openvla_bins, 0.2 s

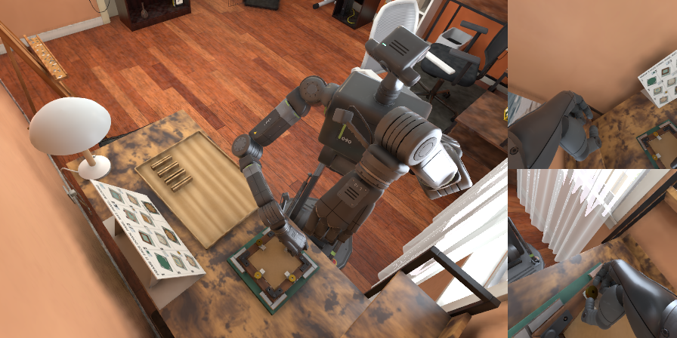R 141 290 1156, -9 59 80, 91 38 -18, 15, tips 17 26 106, 17 68 108, 6 44 74, -10 40 66, -22 39 60. L 129 106 586, -8 59 80, 75 -50 44, 6, tips 17 -32 106, 18 -62 108, 6 -43 74, -10 -41 66, -22 -39 59. Base. Camera 1145, 8 -59 -81

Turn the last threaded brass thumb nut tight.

129 128 128 133 94 83 24 128 129 128 128 126 128 128 128 128 128 128 128 128 128 128 128 128 128 128 128 128 15 128 128 128 128 128 128 128 128 128 128 128 128 128 128 128 128 128 128
